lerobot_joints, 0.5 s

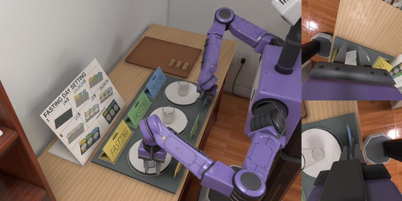R joints 107 24 60 124 59 110 -28, 332 -139 59, -3 -47 -88, -100 5 0, 22. L joints 132 85 53 110 -48 -121 -19, 426 448 164, -4 10 -99, 99 11 -3, 32. Torso joints 716. Base. Camera 228 1014 1094, 25 -68 -69, -94 -34 0
{"right_j1.pos": 106.9, "right_j2.pos": 23.6, "right_j3.pos": 59.9, "right_j4.pos": 123.8, "right_j5.pos": 59.3, "right_j6.pos": 110.1, "right_j7.pos": -27.5, "right_grip.pos": 24, "left_j1.pos": 131.9, "left_j2.pos": 85.2, "left_j3.pos": 52.7, "left_j4.pos": 109.7, "left_j5.pos": -48.2, "left_j6.pos": -121.0, "left_j7.pos": -19.3, "left_grip.pos": 34, "t1.pos": 715.8, "forward.pos": 0.0, "left.pos": 0.0, "turn_left.pos": 0.0}

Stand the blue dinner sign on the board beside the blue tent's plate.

{"right_j1.pos": 114.5, "right_j2.pos": 22.3, "right_j3.pos": 67.4, "right_j4.pos": 124.7, "right_j5.pos": 67.1, "right_j6.pos": 117.2, "right_j7.pos": -31.4, "right_grip.pos": 24, "left_j1.pos": 132.0, "left_j2.pos": 85.3, "left_j3.pos": 52.8, "left_j4.pos": 109.7, "left_j5.pos": -48.2, "left_j6.pos": -121.1, "left_j7.pos": -19.2, "left_grip.pos": 34, "t1.pos": 715.8, "forward.pos": 0.0, "left.pos": 0.0, "turn_left.pos": 0.0}
